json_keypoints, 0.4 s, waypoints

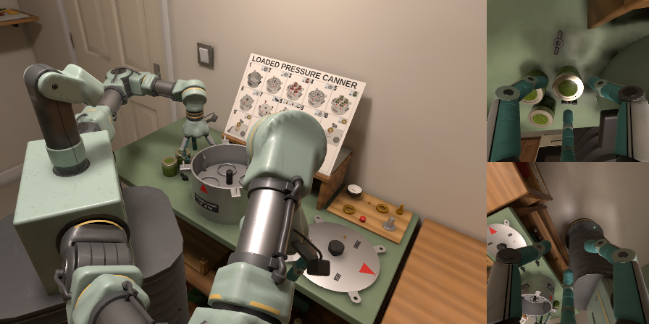R 294 -352 328, 0 0 -100, -93 36 0, 59, tips 0 -38 146, 32 19 146, -32 19 146. L 383 371 81, 1 0 -100, 81 -59 0, 72, tips 0 44 146, 38 -22 147, -38 -22 147. Base. Camera 113 -636 771, 34 75 -57, 92 -39 4
{"right": {"points": [294.3, -352.2, 447.9, 330.6, -366.7, 327.8, 257.0, -338.0, 328.1], "thumb": [0.0, -37.6, 146.4], "index": [32.4, 18.6, 146.2], "middle": [-32.3, 19.2, 146.2]}, "left": {"points": [382.5, 370.3, 201.2, 420.4, 343.4, 81.4, 346.2, 397.9, 81.0], "thumb": [0.0, 43.9, 146.5], "index": [38.4, -22.0, 146.7], "middle": [-38.1, -21.9, 147.0]}, "base": [0.0, 0.0, 0.000]}

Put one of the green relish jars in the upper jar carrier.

{"right": {"points": [294.2, -352.2, 447.9, 330.6, -366.7, 327.8, 257.0, -338.0, 328.0], "thumb": [0.0, -37.6, 146.5], "index": [32.6, 18.8, 146.2], "middle": [-32.6, 19.4, 146.2]}, "left": {"points": [383.4, 370.2, 177.6, 413.7, 347.6, 57.6, 353.0, 392.1, 57.5], "thumb": [0.0, 35.2, 146.5], "index": [31.7, -17.6, 146.7], "middle": [-29.6, -16.9, 147.0]}, "base": [-0.1, 0.1, 0.000]}
